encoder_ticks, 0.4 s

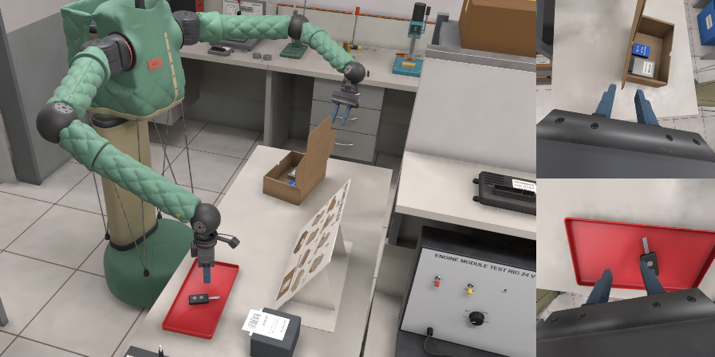R joints 96 59 -120 77 99 -66 -21, 840 -598 72, 0 1 -100, 61 -80 -1, 48. L joints 86 55 -90 92 116 -65 -59, 844 275 232, 2 -57 -82, -100 -3 0, 34. Torso joints 785. Base. Camera 1570 -1507 1180, -42 72 -55, 85 53 4
3136,2718,682,2930,3176,1303,1804,48,3021,2675,1018,3095,3372,1307,1378,34,785,0,0,2048

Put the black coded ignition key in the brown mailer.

3112,2719,698,2853,3196,1298,1695,48,3020,2676,1019,3095,3372,1308,1377,34,786,0,0,2048
